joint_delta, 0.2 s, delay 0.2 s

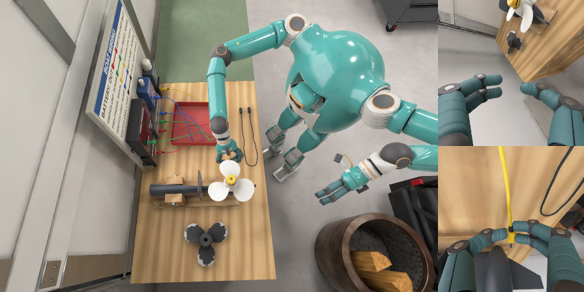R joints 95 38 -82 78 103 -59 -105, 531 25 49, -2 40 -92, -94 30 15, 7, tips 0 -13 129, 12 9 131, -12 13 132. L joints 92 125 -59 139 -94 47 -126, 437 345 331, 78 -10 -62, -63 -7 -78, 26, tips 0 23 129, 12 -21 130, -12 -21 131. Torso joints 457. Base. Camera 766 306 1063, -21 -34 -92, -84 55 -1

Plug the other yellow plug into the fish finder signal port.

R498537502551494502519493t500523483i500481487m500478486 L500500501501500501502500t500500500i500500500m500500500 B500500500
